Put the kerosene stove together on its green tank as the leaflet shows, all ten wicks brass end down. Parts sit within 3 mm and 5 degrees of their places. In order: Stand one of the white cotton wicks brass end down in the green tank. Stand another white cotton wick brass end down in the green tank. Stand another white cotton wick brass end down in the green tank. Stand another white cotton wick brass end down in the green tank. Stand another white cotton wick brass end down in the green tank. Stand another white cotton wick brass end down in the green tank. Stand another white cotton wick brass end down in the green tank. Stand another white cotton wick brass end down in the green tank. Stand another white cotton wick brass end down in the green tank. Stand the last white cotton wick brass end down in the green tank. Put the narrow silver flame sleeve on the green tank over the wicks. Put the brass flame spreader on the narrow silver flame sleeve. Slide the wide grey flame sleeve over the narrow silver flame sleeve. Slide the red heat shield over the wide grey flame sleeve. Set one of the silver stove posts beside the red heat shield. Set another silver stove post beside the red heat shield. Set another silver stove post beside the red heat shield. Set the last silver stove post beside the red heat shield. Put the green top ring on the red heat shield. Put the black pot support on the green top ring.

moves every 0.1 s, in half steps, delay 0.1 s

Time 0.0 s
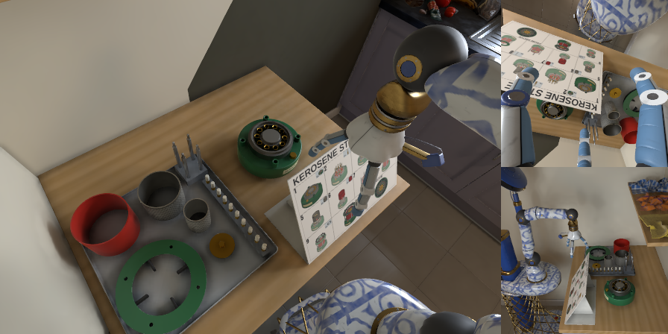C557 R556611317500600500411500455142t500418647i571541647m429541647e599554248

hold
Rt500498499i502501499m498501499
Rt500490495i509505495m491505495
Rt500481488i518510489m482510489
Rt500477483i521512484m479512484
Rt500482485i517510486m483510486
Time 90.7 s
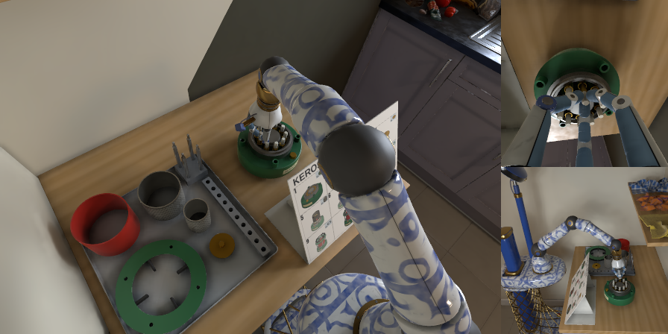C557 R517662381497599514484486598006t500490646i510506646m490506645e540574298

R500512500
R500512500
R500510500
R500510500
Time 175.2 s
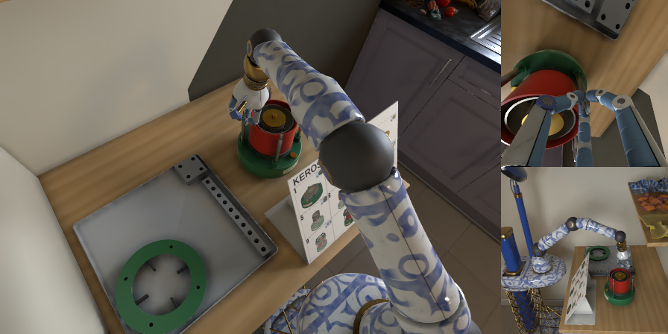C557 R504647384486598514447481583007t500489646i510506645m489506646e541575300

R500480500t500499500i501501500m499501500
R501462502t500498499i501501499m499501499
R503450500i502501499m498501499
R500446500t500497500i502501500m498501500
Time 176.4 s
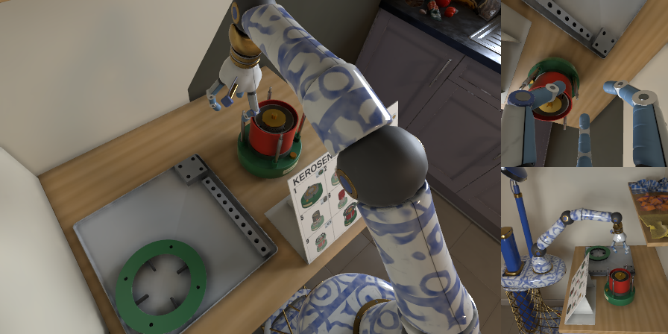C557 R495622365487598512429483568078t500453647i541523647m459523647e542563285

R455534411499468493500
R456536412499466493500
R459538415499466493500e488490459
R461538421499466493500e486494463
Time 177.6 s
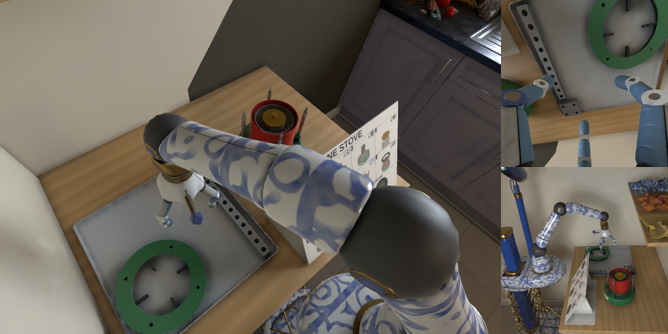C557 R469648311495600504400495499101t500441647i551530646m449529647e535559265

R460550417496468495500
R460554420498470497500
R461558421498472497500
R462562426499474498500
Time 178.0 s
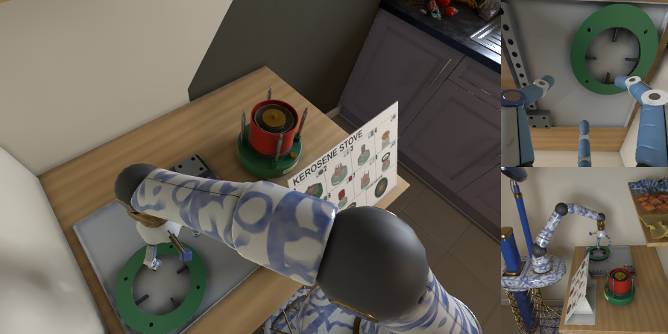C557 R461660293498600502403499475101t500441647i551530646m449529647e528564261

R469568435497478500500e464532480
R476570447497482500500
R486560470499488498500
R494544489500494500500
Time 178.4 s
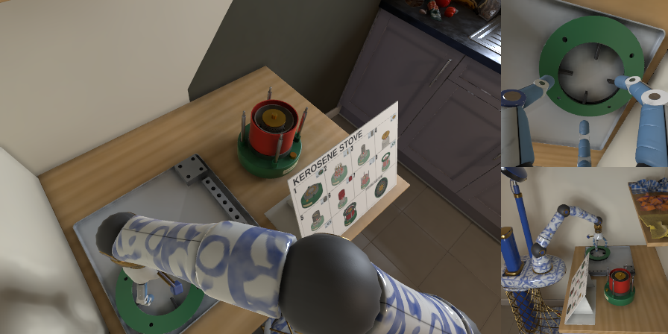C557 R454674280500600501408500461101t500441647i551530646m449529647e520571258

R499522498498498501500
hold
hold
hold
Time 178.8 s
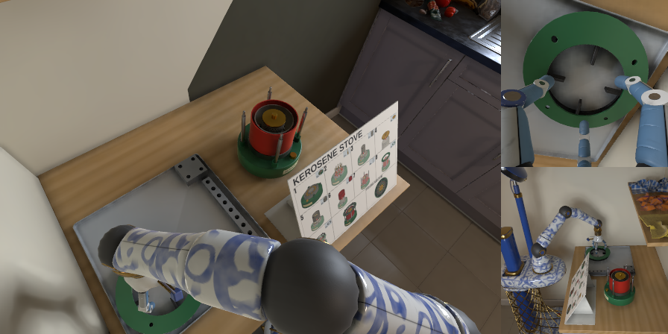C557 R454679279500600500409500459101t500441647i551530646m449529647e519573258

hold
R502518496
R504536492
R505540493
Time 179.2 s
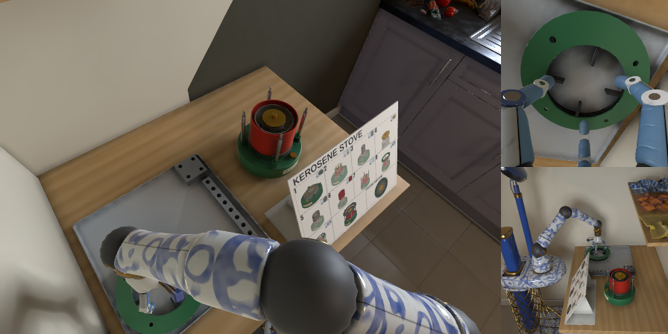C557 R454683278500600500409500459101t500441647i551530646m449529647e518574258

R503534498t500498500i502501500m498501500
R502522499t500493500i506503500m494504500
R500510500t500488500i511506500m489507500
Rt500488500i511506500m489506500
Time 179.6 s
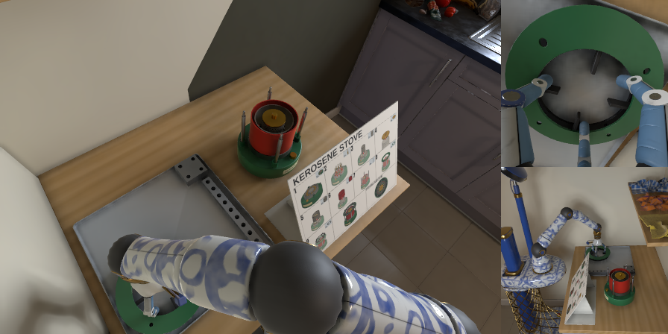C557 R455688278500600500409500459111t500436647i555532647m446532647e517576259

Rt500490499m490506499
Rt500488498i511506498m488507497
Ri513508497m487508496
Rt500487497i514509497m485509496
Rt500486496i516510496m484510495
Rt500484496i517511495m482511495
Rt500481495i519512494m481512494
Rt500480495i520513493m479513493
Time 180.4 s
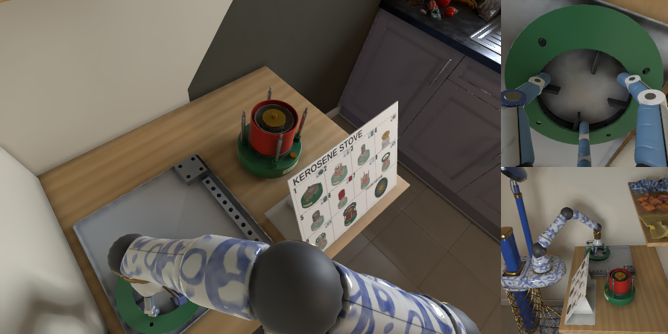C557 R455687278500600500409500459112t500434648i555531649m445531649e517576259

Rt500479494i522514492m478515492
Ri523515491m476516491
R500490500t500478494i524516490m475517490
R500476500t500477493i526517489m473518489
R504454505i527518487m472519487
R509434511500498500500t500476492i529519487m471520487
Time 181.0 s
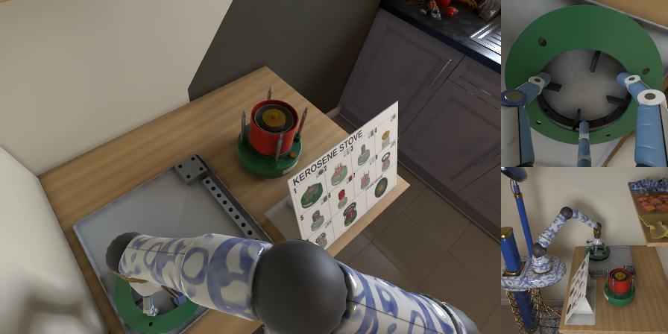C557 R455683278500600500409500459112t500435648i555531649m444531649e519574258

R517420525t500475491i530520485m470520485
R528414542500496500500t500474491i532520485m468521484
R540418557500496500500t500473491i533520484m467521483
R546426568500496500500t500472491i534521483m465521482
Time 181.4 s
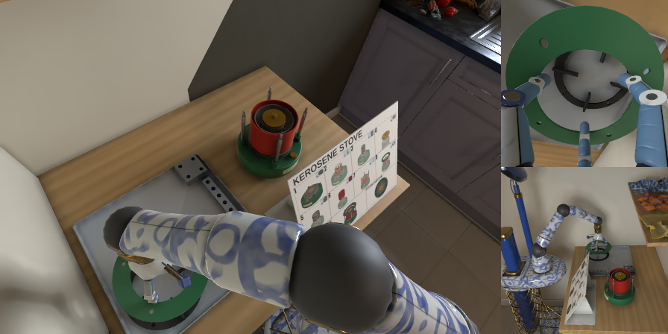C557 R461665287500600500410500457112t500436648i555533649m445532649e528564261

R549434576502494499500t500471491i536521482m464522481
R552442579502494499500i537522480m463523480e538474519
R556448581500496500500t500470490i538522479m462523479e533478520
R558454584500496500500i540523478m461524478
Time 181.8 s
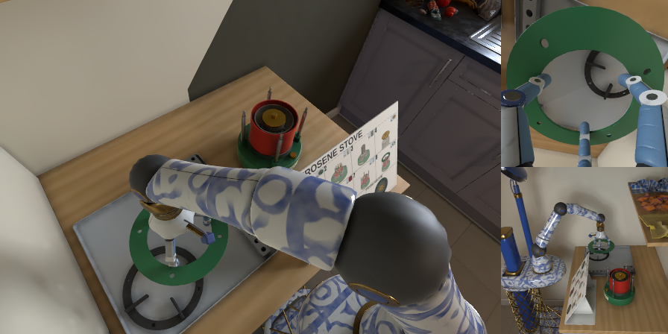C557 R472653304499600500412499453112t500437648i555533648m445533649e537558266

R559460588500494500500t500469489i541523477m459524476
R559462588502494499500
R558466587502494499500t500467489i542523476m458523476
R559468588500494500500
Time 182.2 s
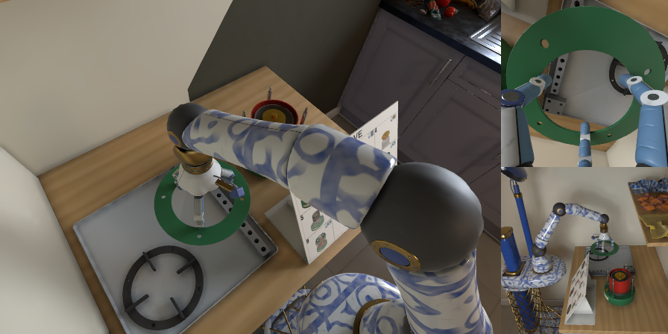C557 R484645323499600500414500449112t500437647i555534648m445534649e543556273

R561468590500494500500i543523476m457523476
R561470590500496500500
R559470588502496499500
R559472588502494499500i543522476m457523475
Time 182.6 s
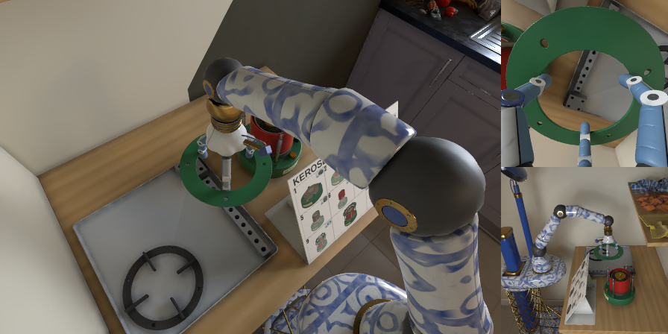C557 R499637345500600500416500445113t500437647i555534648m444534649e547557281

R561472590500494500500
R562474589500496500500i544522476
R561476590502496499500t500466489
R562480591502496499500m457522476
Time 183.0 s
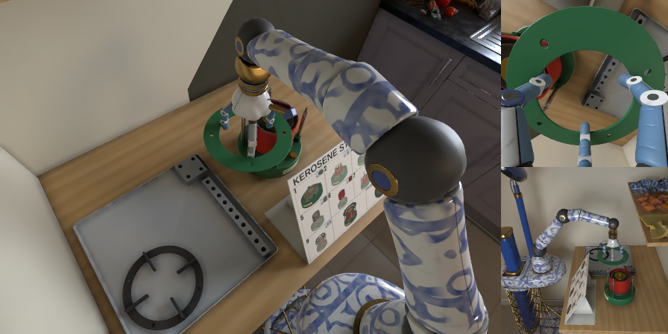C557 R510632362500600500418500442113t500437647i556534649m444534649e550562292

R562486591501496502500i544521475m457522475e510544561
R563494590501496502500t500466488
R555506579m456522475
R545520564
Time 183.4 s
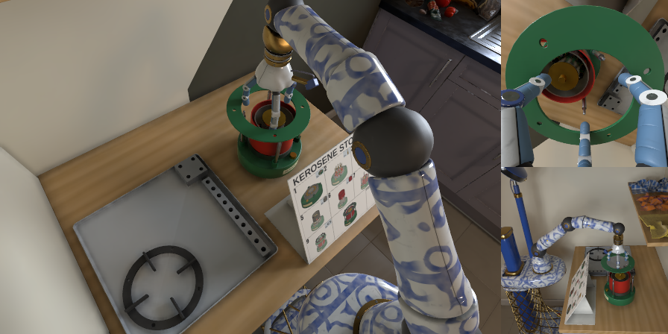C557 R523632381500600500420500440113t500436647i556532649m445533649e553574306

R527528540
R512530519502498499500
R502520503
R500506500
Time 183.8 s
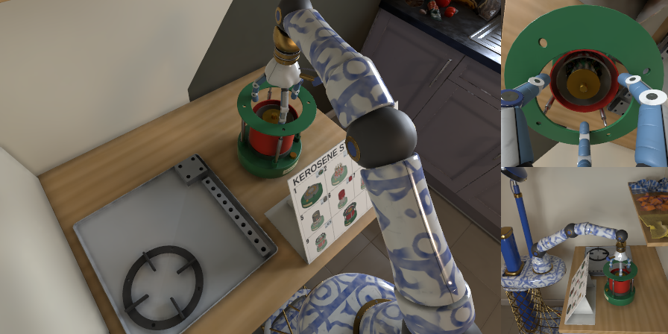C557 R527638387500600500421500439113t500435647i556532649m445532649e554579311

hold
hold
Rt500468489
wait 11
Rt500469489m456523475
Rt500469490
hold
hold
hold
hold
hold
hold
hold
Rt500470490
hold
hold
R500504500498502501500
